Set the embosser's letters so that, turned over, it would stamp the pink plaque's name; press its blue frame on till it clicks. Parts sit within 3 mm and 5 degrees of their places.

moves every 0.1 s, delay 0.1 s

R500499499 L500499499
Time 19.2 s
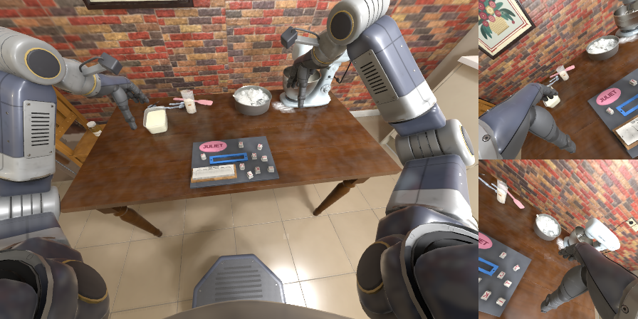C552 R543568370500600500492500600096t515488623i521606624m504606625r487607622l472604602e598561307 L423574352511599509508508401096t515512623i521394624m504394625r487393622l472396602e388583279

B500496505
B500486517
B501473533
B501460548
R506501499 L506498499 B502451559
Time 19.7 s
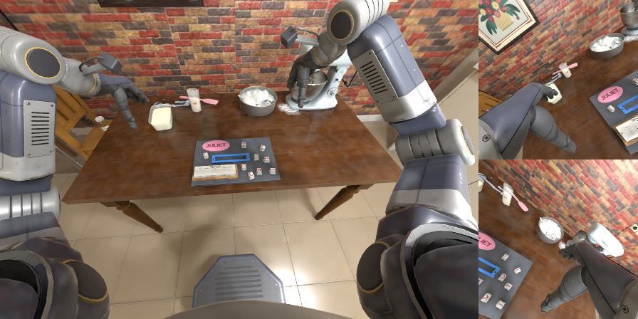C552 R544568371500600500492500600096t515488623i521606624m504606625r487607622l472604602e600561307 L423574352512599509508508401096t515512623i521394624m504394625r487393622l472396602e390583279

B503445566
B503443568
B503445567
B503451561
B502459550
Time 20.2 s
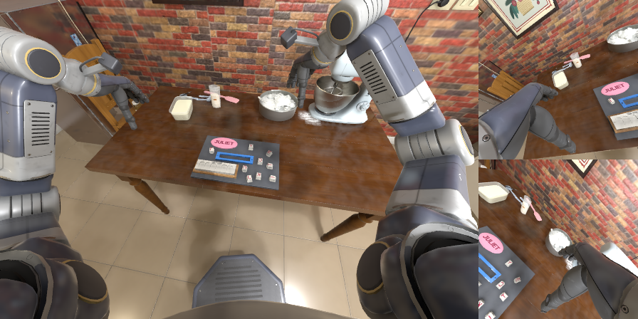C552 R543568371500600500492500600096t515488623i521606624m504606625r487607622l472604602e597561305 L422574352511599509508508401096t515512623i521394624m504394625r487393622l472396602e386583281

B501470536
B501484521
hold
hold
hold
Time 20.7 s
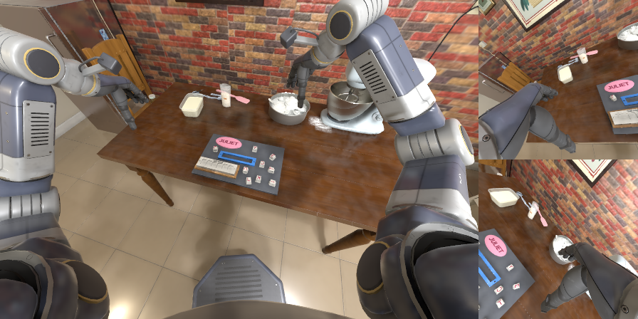C552 R543568370500600500492500600096t515488623i521606624m504606625r487607622l472604602e598561307 L422574352511599509508508401096t515512623i521394624m504394625r487393622l472396602e388583278

hold
hold
hold
hold
hold
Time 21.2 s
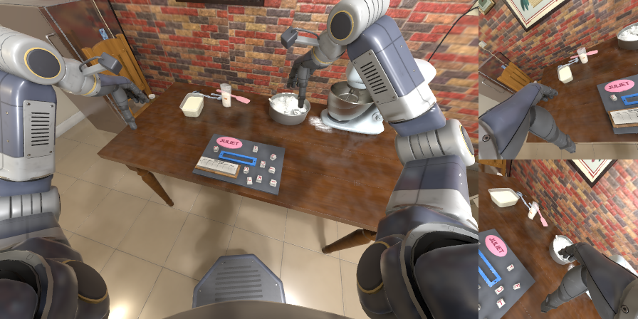C552 R543568370500600500492500600096t515488623i521606624m504606625r487607622l472604602e598561307 L423574352511599509508508401096t515512623i521394624m504394625r487393622l472396602e388583279

hold
Ri499500500m500495500r500499500
Ri497500500m500471496r500482501l500495503
Ri495500500m501446477r501452490l503467506
Ri495500500m502447460r502437461l507440489
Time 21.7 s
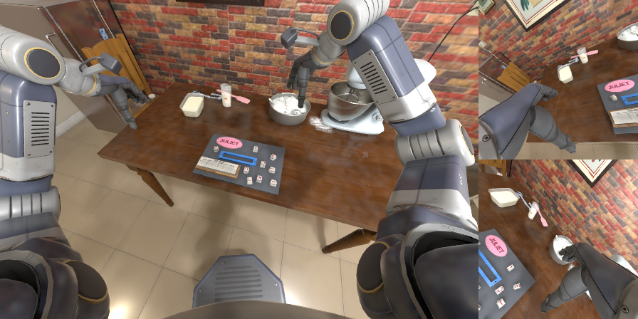C552 R543568370500600500492500600087t515488623i518605624m504576620r488585622l473595607e598561307 L423574352511599509508508401096t515512623i521394624m504394625r487393622l472396602e388583279

Rm502468455r502456449l507442460
Rr501482461l502470454
Rm500499489r501498480l500494469
Rm500499496l501501489
Rr500500495l501500496
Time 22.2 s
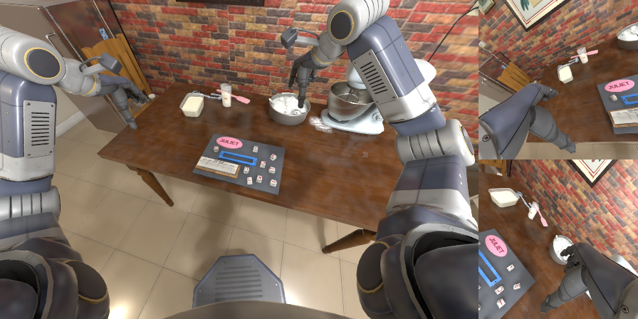C552 R543568370500600500492500600072t515488623i515605624m506544576r490540569l478539562e598561307 L423574352511599509508508401096t515512623i521394624m504394625r487393622l472396602e388583279

Rr500500498
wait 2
Rt500501500i500498501 L500500498t500499500i500501500m500501500r500501500
R500504497500498501500t500509502i500485502 L498501495500501499500t500491501i500509501m500509500r500509500l500507504
R499509495500495502500t500511501i500483501 L495503490500503499500t500489501i500513501m500512500r500512500l500509505
R498515494500491502500t500515501 L492506483500504498500t500485501i500514501m500512500r500512500l501509504
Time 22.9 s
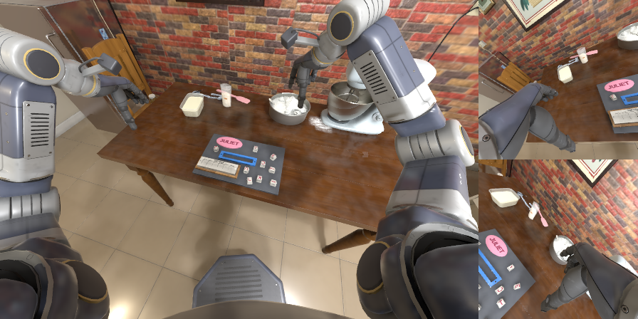C552 R543570370499600500490500600062t515492624i515596626m506543574r490540567l479539560e599564306 L422574351512599508507508401093t515507624i521400625m504399625r487399622l472399604e388584277

R498520492500488503500t500512500i500490500 L488508478499505497500t500487500i500512500m500512500r500512500l501510504
R497528489499484505500t500511500i500487500 L484511472498507496500t500488500i500511500m500512500r500512500l500508503
R496533488498481505500t500512500i500487500 L482512468498509496500t500487500i500511500m500512500r500512500l500513502e491515468
R496534488498481505500t500511500i500494500 L481513466498510496500t500488500i500512500m500512500r500512500l500513500e489512462
R496534487498481505500t500510500i500496500 L481513466498509496500t500489500i500512500m500512500r500512500l500510499e491509462
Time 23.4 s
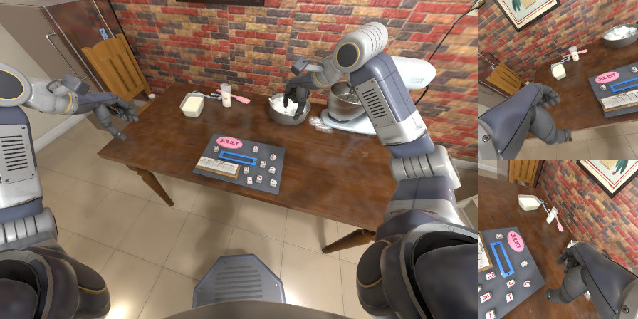C552 R541584365492600496463501593033t515512625i515576625m506543574r490540567l479539560e603580299 L415580337519598504494506400054t515487624i521420626m504418625r488418622l473417610e384593262

R496535487498480505500t500502500i500494500r500500499 L484512471498508496500t500491500i500506500m500511500r500511500l500509499e493506467
R496535488497480505500t501515497i502479495m500500498r500500497l500501498 L488509477498506497500t500498500i500505500m500505500r500505500l500505500e496505476
R496535489496481505500t500500499i500499500m500501500r500500499l501500500 L492506484498504498500t500498500m500503500r500503500l500504500e498503485
R496535489496481505500t501516497i501489497m500501499r500500499l500500499 L495504490499503498500t500498499i500503499e498500489
R496535489496481504500t499496501i499511502m500500502r500500501l500500501 L497502495t501488498i500507499m500504499
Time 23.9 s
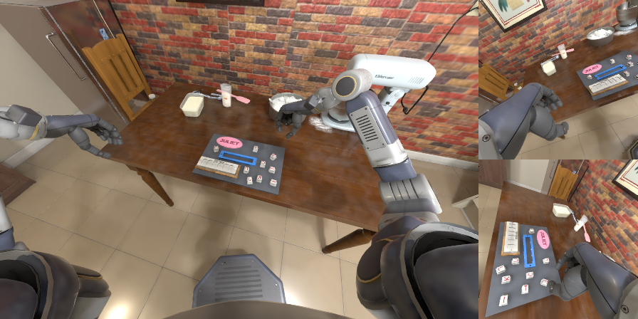C552 R539601359487598488435500576013t516525623i516562623m506543573r490540565l479539559e602592294 L408585325525597499483504401034t515478624i521430626m504429625r488429622l472427609e383595251

R496535489496482503500m500500501 Lt500497500i500502500m500501500
R495535489497483503500e493512497 Lt500492498i500504499m500503499
R496535490496483503500e493509498 L501499499t499505501i500496500m500499500
R497535491496484502500e491509501
R496535491497486502500e490509501 Li500496501
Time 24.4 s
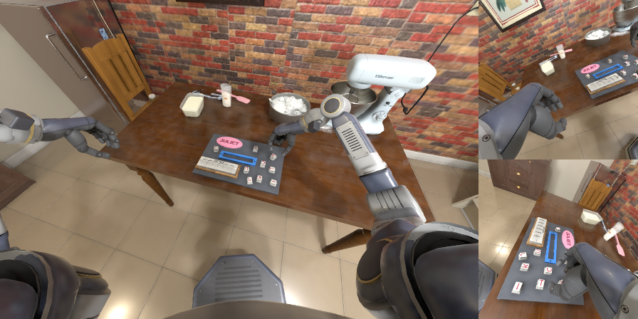C552 R536620354486596476413500550022t515521624i515573625m506544574r490540566l478539559e598600291 L408586324526597499482503402022t515470623i521435624m504433625r488430622l472428609e383595249

R497530493498490501500
R498523495498493501500
R499516497499496500500
R500510498500498500500
R501505499
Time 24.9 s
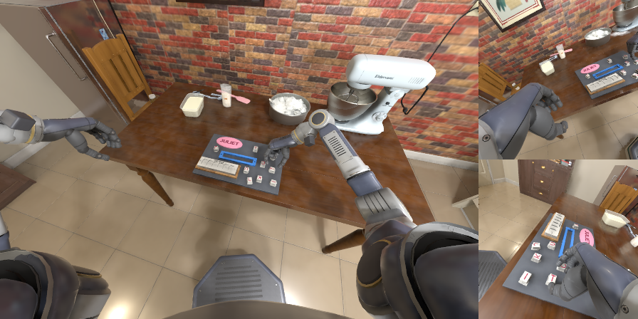C552 R535635350489594469406500534023t515521624i515573625m506544574r490540566l478539559e594604291 L408586324526597499482503402030t515476624i521431625m504431625r488430622l472428609e383595248

hold
hold
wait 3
R501498499 L500499498
hold
hold
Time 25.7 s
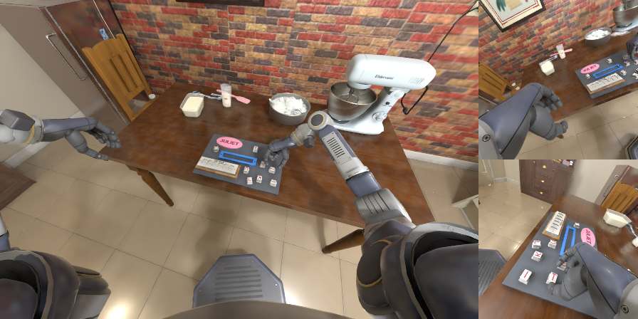C552 R535637350489595469406500533023t515521624i515573625m506544574r490540566l478539559e594605291 L408586324526597499482503402030t515476624i521431625m504431625r488430622l472428609e383595248

L501499499
hold
R500500499t500505500i499497500
R500504499i499496500
R500509499t500505500i500496500
R500511499t500504500i500496500
R500511499t500504500i500495500
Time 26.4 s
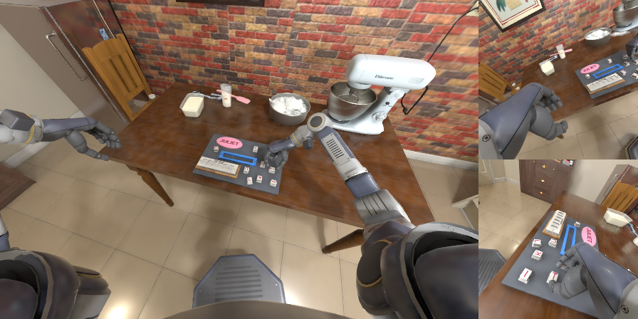C552 R535639350489595469406500533016t515526624i515570625m506543574r490540566l478539559e594605290 L408586324526597499482503402030t515476624i521431625m504431625r488430622l472428609e383595248

R500509499
R501506499t500504500i500495500
Rt500504500i500495500
Ri500495500
R500500499t500500499i500498500
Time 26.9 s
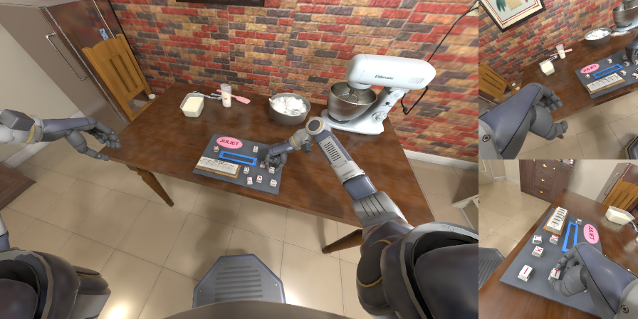C552 R535643350489595469406500533008t515531624i515564626m506543574r490540566l478539559e593607289 L408586324526597499482503402030t515476624i521431625m504431625r488430622l472428609e383595248

Rt500505498i501494498m500500499r500500499l501500499
Rt501511497i502489496m500500497r500500497l501500497
R500498499t501514496i502487495
R500492499i502488496m500500497r500500497
R500485499m500500497r500500497l501500498
R497476500500502500500m500500497l501500498
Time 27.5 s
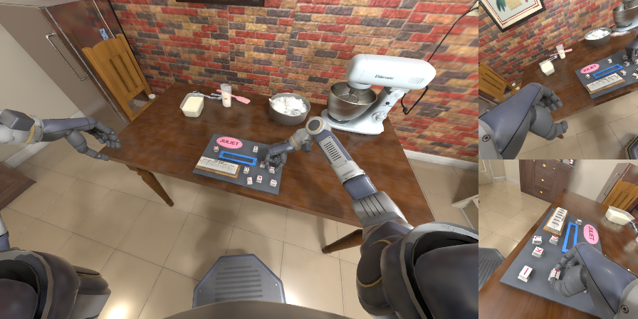C552 R535641350489595469406500533007t515531624i516562625m506544571r490540562l479539556e593606290 L408586324526597499482503402030t515476624i521431625m504431625r488430622l472428609e383595248

R491469500500506500500m500500497r500500497l500500498e505490506
R477468502500514500500t502513496m500500497r500500497l500500498
R464472503500522500500
R454483504500527500500m500500497r500501498l500501498
R450493504500530500500
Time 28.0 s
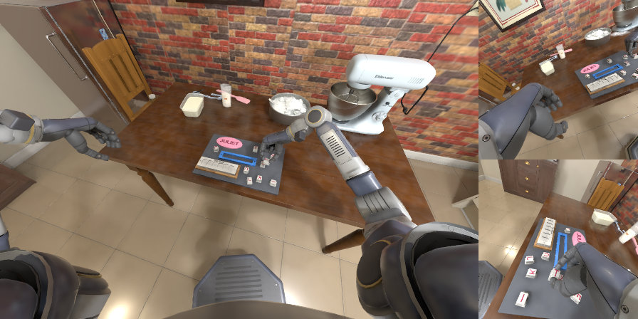C552 R522626352483595473417501555007t515531624i516562625m506544566r490540559l479540553e592605292 L408586324526597499482503402030t515476624i521431625m504431625r488430622l472428609e383595248

R448498504500532500500m500500497e484508507
R447499504500532501500m500501498r500501499l500501499e479505512
R446500504501532501500
R446500504501533500500
R447500504500533500500r499501499l500501499
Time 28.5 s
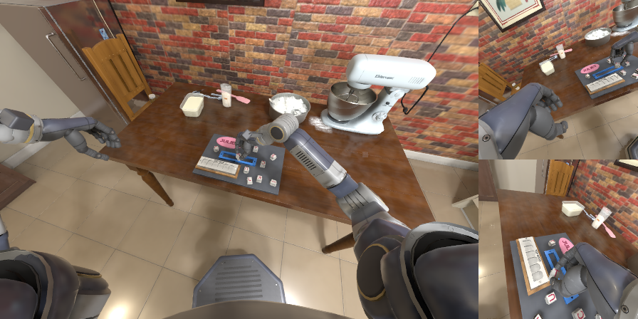C552 R493625354471595487461500592007t515531624i516562625m507545563r490541557l478541552e578608299 L408586324526597499482503402030t515476624i521431625m504431625r488430622l472428609e383595249

R447500504500532500500
R447504504501532500500e440489523
R450509504501531500500r500502499e439487517
R463515503501523501500e451492507
R478520501501515501500
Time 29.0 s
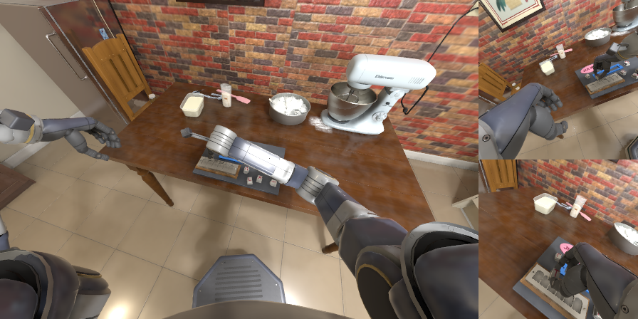C552 R467627357469595504513500599007t515531624i516562625m507545563r490542556l478542551e553604308 L408586324526597499482503402030t515476624i521431625m504431625r488430622l472428609e383595248

R491520500
R498515499500502500500
R501508499
hold
hold
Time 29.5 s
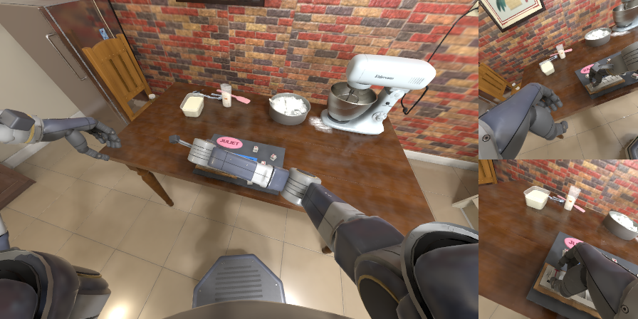C552 R461636357469595509526500596007t515531624i516562625m507545563r490543555l478542551e544605307 L408586324526597499482503402030t515476624i521431625m504431625r488430622l472428609e383595248

hold
R501500499499501500500
R501502498499502501500
R501503498
R501504499
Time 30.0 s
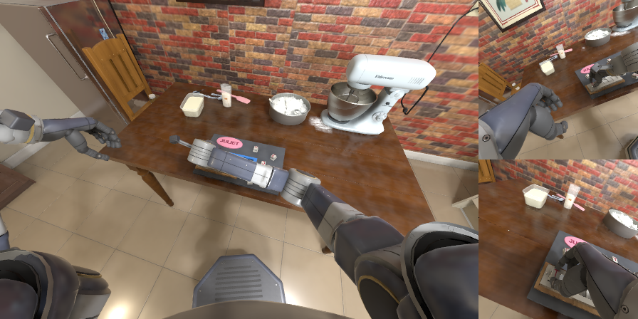C552 R461637357468595508528501596007t515531624i516562625m507545563r490543555l478542551e544605307 L408586324526597499482503402030t515476624i521431625m504431625r488430622l472428609e383595248

R501504499
R501504499
R501502499
hold
hold
Rt501507498i501494498
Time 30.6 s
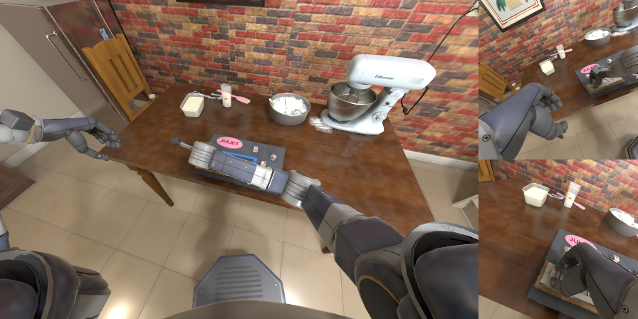C552 R461639357468595508528501596008t516531624i516563625m507545563r490543555l478542551e544606306 L408586324526597499482503402030t515476624i521431625m504431625r488430622l472428609e383595249

R501499499t499500500i500499500
Rt500498500i500501500
R501497500t500497500i500502500
R501493500t500496500i500504500
R501488499500500500500t500493500i500508500m500500502r500499502l500499501
R505481498499500498500t500493500m500499506r500496504l501497503
R512475497499500496500i500505500m500500506r500499505l501498506e502488509
R525475495498500492500m500500506r500499503l501499504e509488510
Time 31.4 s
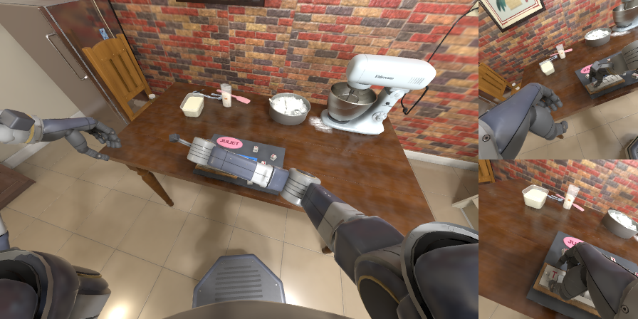C552 R462634357470595508528501596019t515523624i516571625m507544565r490542557l478541552e544604307 L408586324526597499482503402030t515476624i521431625m504431625r488430622l472428609e383595248

R537481492496500488500m500500505r500500506l500500502e513491508
R543489491495499485500m500499505l500500502e516494505
R545496491495499484500t500499500r500499505e518496503
R546499491496500484500r500500502e519497502
R546501491496500485500l500500502e519498501
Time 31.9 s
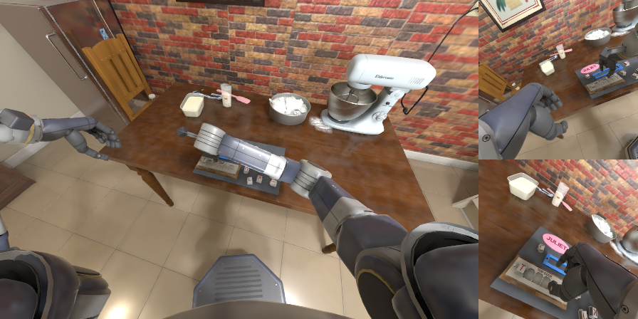C552 R481626354491600502527501596022t515521624i516573625m507543574r490540565l478540557e551600311 L408586324526597499482503402030t515476624i521431625m504431625r488430622l472428609e383595249

R544506491495500485500e520500499
R542512491495500485500e519502497
R531517493497500489500l501500501
R519520496498500493500
R510519497
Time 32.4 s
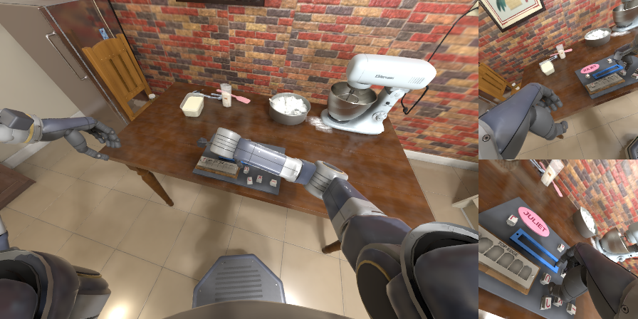C552 R504630350517598495528500596022t515521624i516573625m507543574r490540566l478540559e562601309 L408585324526597499482503402030t515476624i521431625m504431625r488430622l472428609e383595249

R504513499
R501507499
R501502499
hold
hold
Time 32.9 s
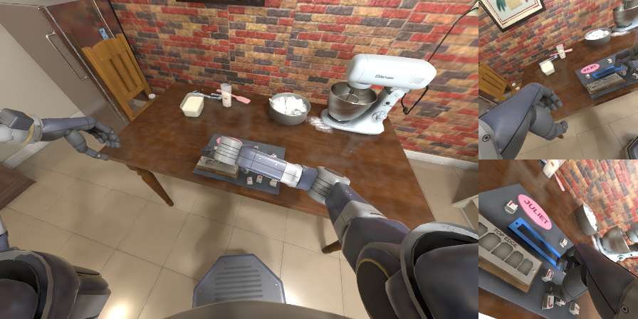C552 R506637349520598494528500596022t515521624i516573625m507543574r490540566l479540559e563603307 L408585324526597499482503402030t515476624i521431625m504431625r488430622l472428609e383595249

R501504500500499500500t500504500i500496500
R501508500
R501511499
R501511499t500503500i500496500
R501509499i499496500
R501506499t499502500
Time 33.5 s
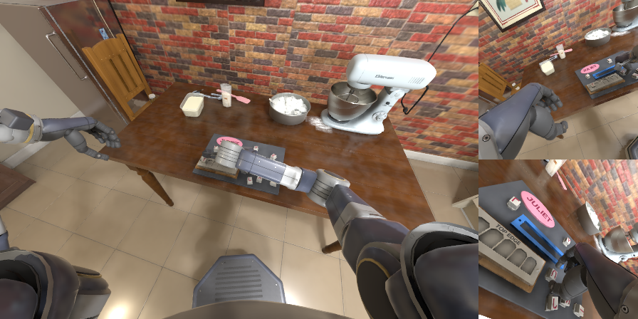C552 R507641349520598494527500596016t515525624i516568625m507543574r490540566l479540559e564605306 L408585324526597499482503402030t515476624i521431625m504431625r488430622l472428609e383595249

Rt500503500i500496500
Ri501496500
Rt500503500i500496500
Rt500503500i500496500
Ri500495500
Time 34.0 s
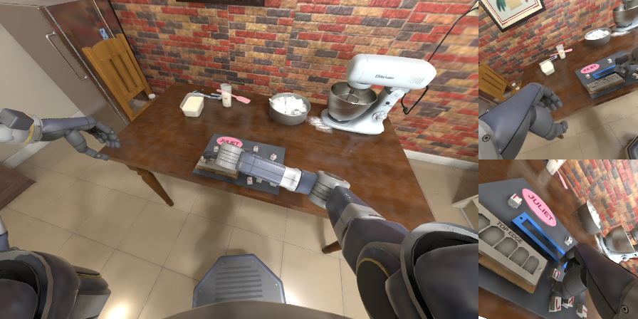C552 R507643349520598494527500596010t515528624i515563625m507543574r490540566l479540559e564606305 L408585324526597499482503402030t515476624i521431625m504431625r488430622l472428609e383595249

R500498499i500496499
R501493499t501508498i502491497m500500497r500500497l500500498
R501486500500499500500t501514496i502487495e501492506
R500476500501496500500i502488496m500500497r500500497l501500497e502487509
R499469499501492500500t501515496i502487496m500500497r500500497
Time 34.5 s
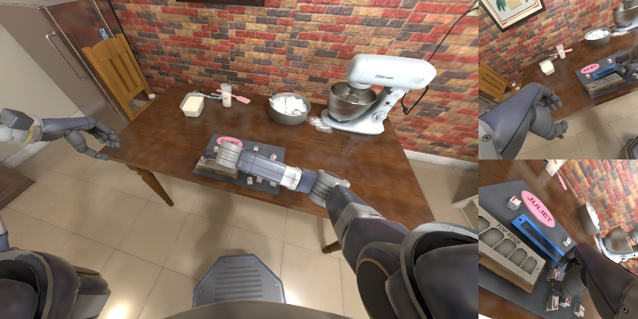C552 R506640349520598494526500597008t515529624i516560625m507544572r490540564l479540558e564604306 L408585324526597499482503402030t515476624i521431625m504431625r488430622l472428609e383595249

R496471498500482500500m500500497r500500497l501500498
R494477499499473500500m500500497r500500497l500500498
R494487499500468500500m500500497r500500497l500500498
R493496499500467500500e525495495
R493500498500468500500i502486495m500500497r500501497l500501498e525495494
